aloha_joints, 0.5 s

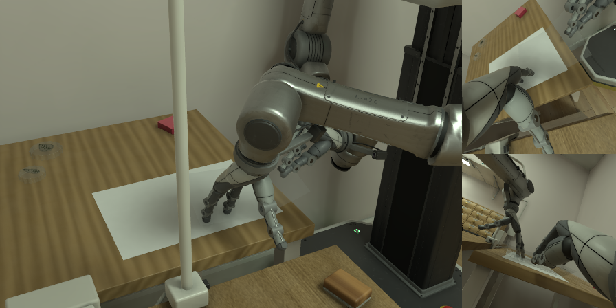R joints 8 8 -79 76 -94 -75 123, 418 103 38, 85 20 -49, 51 -8 85, 0, tips 17 43 136, 20 56 136, 7 48 68, -11 47 60. L joints 25 36 -33 101 57 -85 -39, 558 240 24, -7 29 -96, -17 94 29, 104, tips 6 32 123, 28 -143 117, 5 -166 110, -15 -145 117. Torso joints 767. Camera 887 813 539, -39 -78 -49, -90 44 1
[0.438, 0.627, -0.568, 1.755, 1.001, -1.481, -0.673, 1.00, 0.006, 0.032, 0.123, 0.028, -0.143, 0.117, 0.005, -0.166, 0.110, -0.015, -0.145, 0.117, 0.141, 0.142, -1.377, 1.331, -1.635, -1.316, 2.150, 0.00, 0.017, 0.043, 0.136, 0.020, 0.056, 0.136, 0.007, 0.048, 0.068, -0.011, 0.047, 0.060, 0.767]

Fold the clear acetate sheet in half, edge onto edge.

[0.444, 0.624, -0.578, 1.749, 0.992, -1.489, -0.665, 1.00, 0.006, 0.031, 0.123, 0.028, -0.143, 0.118, 0.005, -0.165, 0.110, -0.016, -0.144, 0.117, 0.078, 0.142, -1.258, 1.667, -1.212, -1.169, 1.771, 0.00, 0.019, 0.060, 0.131, 0.021, 0.040, 0.130, 0.007, 0.048, 0.068, -0.011, 0.046, 0.061, 0.767]
